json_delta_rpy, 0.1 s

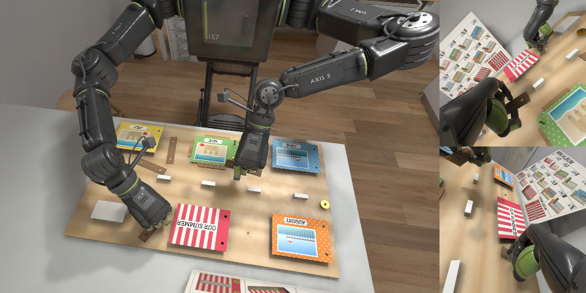R 628 -107 31, 0 0 -100, 50 87 0, 0, tips 21 44 80, 18 47 124, 6 43 74, -10 40 66, -22 39 60. L 487 87 84, -2 -3 -100, -99 15 1, 10, tips 18 -29 107, 18 -64 108, 6 -45 63, -10 -43 56, -22 -42 51. Base. Camera 777 59 636, -54 -6 -84, -14 99 2

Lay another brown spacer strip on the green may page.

{"right": {"position": {"x": -0.1, "y": 0.4, "z": 0.1}, "index": {"index_x": -1.0, "index_y": 0.8, "index_z": -0.3}}, "left": {"position": {"x": -7.7, "y": -2.1, "z": 0.5}, "rotation": {"roll": -0.1, "pitch": -0.1, "yaw": -6.9}, "grip": 0.00}}
